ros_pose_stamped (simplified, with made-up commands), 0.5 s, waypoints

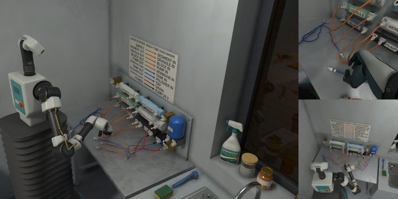R 343 -227 881, -9 39 -92, 98 18 -2, 5, tips 18 33 106, 18 62 108, 6 43 74, -10 40 66, -22 39 60. Base. Camera -660 -1532 1970, 68 59 -44, 67 -74 5
pose: {position: {x: 0.3433, y: -0.2274, z: 0.8812}, orientation: {x: -0.627, y: -0.752, z: -0.124, w: 0.162}}
gripper: {position: 0.0051}
thumb: {thumb_x: 0.0179, thumb_y: 0.0327, thumb_z: 0.1064}
index: {index_x: 0.0178, index_y: 0.0622, index_z: 0.1079}
middle: {middle_x: 0.0063, middle_y: 0.0433, middle_z: 0.0744}
ring: {ring_x: -0.0098, ring_y: 0.0402, ring_z: 0.0657}
little: {little_x: -0.0216, little_y: 0.0389, little_z: 0.0595}
base: {forward: 0.0000, left: 0.0000, turn_left: 0.000}

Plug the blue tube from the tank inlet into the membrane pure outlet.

pose: {position: {x: 0.3387, y: -0.2215, z: 0.8706}, orientation: {x: -0.613, y: -0.760, z: -0.134, w: 0.169}}
gripper: {position: 0.0053}
index: {index_x: 0.0175, index_y: 0.0618, index_z: 0.1077}
middle: {middle_x: 0.0063, middle_y: 0.0434, middle_z: 0.0746}
ring: {ring_x: -0.0099, ring_y: 0.0402, ring_z: 0.0654}
little: {little_x: -0.0211, little_y: 0.0397, little_z: 0.0589}
base: {forward: 0.0000, left: 0.0001, turn_left: 0.000}
